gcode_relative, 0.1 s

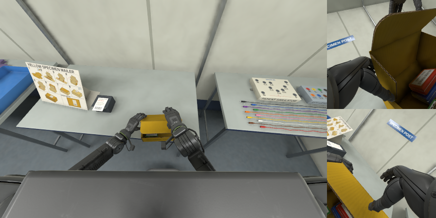R 378 -17 1026, 42 14 -90, 85 28 44, 66, tips 13 0 105, 18 78 105, 3 79 105, -11 78 103, -23 80 90. L 419 125 904, 53 -50 -68, -66 25 -70, 71, tips 13 0 106, 18 -83 105, 3 -83 105, -10 -83 102, -23 -82 89. Base. Head 0 57. Camera 118 0 1527, 54 0 -84, 0 -100 0

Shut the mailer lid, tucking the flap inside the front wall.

T1 G91 G1 X-1.0 Y0.5 Z-7.0 A0.0 B0.2 C0.0 S66.0
T2 G91 G1 X0.0 Y0.0 Z0.0 A0.0 B0.0 C0.0 S80.6
T2 M100 (thumb) 0.4 -0.9 0.5
